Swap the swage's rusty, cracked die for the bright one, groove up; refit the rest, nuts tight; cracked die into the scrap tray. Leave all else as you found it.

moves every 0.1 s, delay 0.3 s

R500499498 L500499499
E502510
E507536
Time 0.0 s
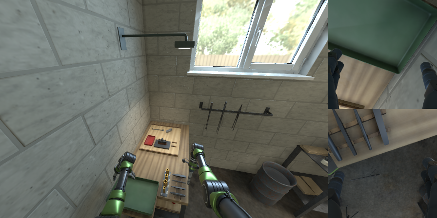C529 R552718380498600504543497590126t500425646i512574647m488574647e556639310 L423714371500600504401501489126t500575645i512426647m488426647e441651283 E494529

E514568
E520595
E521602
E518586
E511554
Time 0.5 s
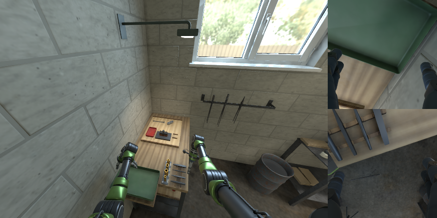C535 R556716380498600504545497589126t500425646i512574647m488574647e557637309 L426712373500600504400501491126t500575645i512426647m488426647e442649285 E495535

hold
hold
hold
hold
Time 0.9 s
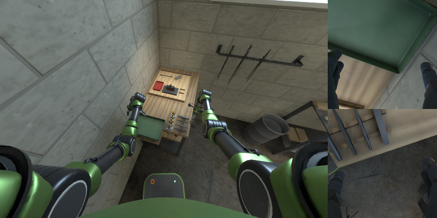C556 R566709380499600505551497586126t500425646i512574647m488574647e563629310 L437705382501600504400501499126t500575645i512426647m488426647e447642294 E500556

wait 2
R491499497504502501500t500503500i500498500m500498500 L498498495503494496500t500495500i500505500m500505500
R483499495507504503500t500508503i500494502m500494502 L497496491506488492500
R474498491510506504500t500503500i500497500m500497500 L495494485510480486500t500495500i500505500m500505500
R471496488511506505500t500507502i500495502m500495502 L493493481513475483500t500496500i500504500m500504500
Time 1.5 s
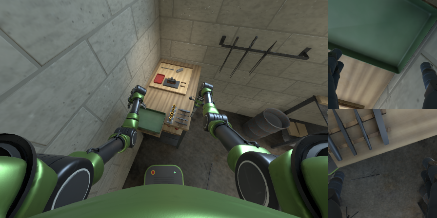C558 R567708380499600505551497586126t500425646i512574647m488574647e563629310 L438704383501600504400501499126t500575645i512426647m488426647e447641295 E500558

R469495486512507506500t500516503i500488503m500488503 L492492479514471480500t500495500i500505500m500505500
R470495486512507506500t500501500i500499500m500499500 L492492478514469479500t500496500i500504500m500504500
R470495486512507506500t500505501i500495501m500495501 L493492479513468479500t500496500i500504500m500504500
R471495485511507507500t500489496i500507497m500507497 L493492479512467479500t500496500i500504500m500504500
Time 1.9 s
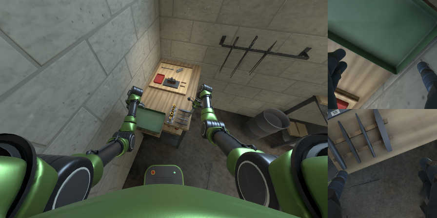C558 R561708378496599513556491583121t500431647i512569648m488569648e561637300 L437703380510598514402513483119t500569646i512433647m488433647e444645288 E500558

R471495483511507507500 L494492479511466479500t500496500i500504500m500504500
R472494480511508508500 L494492479510466479500t500496500i500504500m500504500
R472493478511508508500t500497499 L495492478509466478500t500496500i500504500m500504500
R472492477510508508500 L495492478509466478500t500496500i500504500m500504500
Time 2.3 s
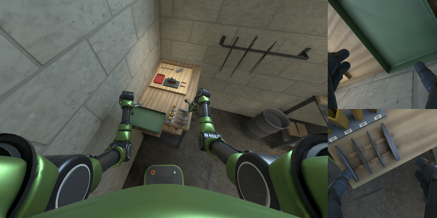C558 R552707375491596526563485576111t500437648i512564649m488564649e558645288 L435700375524591534419538455108t500563646i512438647m488438647e441650277 E500558

R473491476510507509500 L495492478507466478500t500496500i500504500m500504500
R473491474509507509500 L495492479506466478500t500496500i500504500m500504500
R475491472509507510500 L495492479504466478500t500496500i500504500m500504500
R475490471509507510500 L495492479503466477500t500496500i500504500m500504500
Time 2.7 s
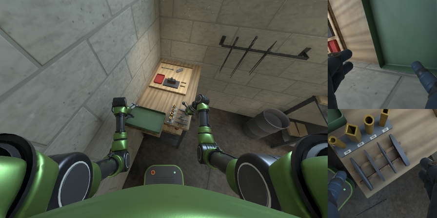C558 R543705370486591538570482569124t500429645i512570647m488570647e555651274 L433698369527580553451559436098t500558646i512443647m488443647e439653265 E500558

R476488470509508510500 L495492479503466477500t500496500i500504500m500504500
R477486469508508511500 L496492479503466476500t500496500i500505500m500505500
R478484468507507511500 L496492479502467476500t500496500i500505500m500505500
R480482468507507511500 L495491479500467475500t500496500i500505500m500505500
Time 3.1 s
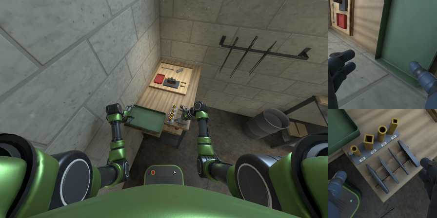C558 R534702362481586548577483561124t500429645i512570647m488570647e554655259 L432695363522571567493570429089t500554646i512447647m488447647e440655255 E500558

R481480468507507511500 L495491480499468474500t500496500i500505500m500505500
R483479468506507511500 L495491480498469473500t500496500i500505500m500505500
R484478468506506511500 L495491480498470472500t500496500i500505500m500505500
R484477468505506511500 L495491480497470472500t500496500i500505500m500505500
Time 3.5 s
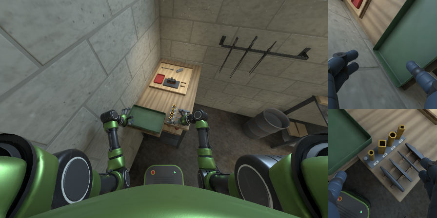C558 R527697353476579557584487553124t500429645i512570647m488570647e553656244 L430693357514564575536568436079t500549646i512453647m488453647e443656245 E500558

R485478470505505510500 L495491479496471471500t500495500i500505500m500505500
R487480473504505509500 L495490479496472470500t500495500i500505500m500505500
R492486481503503507500 L495490479495474470500t500495500i500505500m500505500
L495491480495476470500t500495500i500505500m500505500
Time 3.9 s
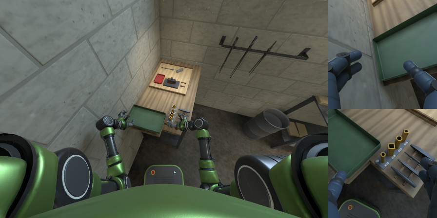C558 R521691343472572563589494546124t500429645i512570647m488570647e553654230 L428690352507563577573549453069t500544646i512458647m488458647e446655238 E500558

L495492483496479474500t500495500i500505500m500505500
L496494487497484479500t500495500i500505500m500505500
L498496492498490486500t500495500i500505500m500505500
L499497495t500495500i500505500m500505500
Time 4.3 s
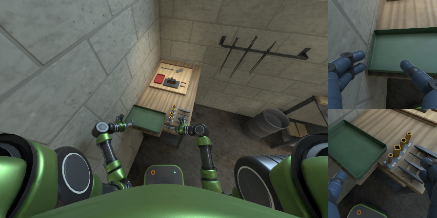C558 R518685337469567567591500542124t500429645i512570647m488570647e553652221 L426687346505566575595520477057t500538646i512464647m488464647e450654234 E500558

Lt500495500i500505500m500505500
Lt500494500i500505500m500505500
Lt500494500i500505500m500505500
Lt500494500i500505500m500505500
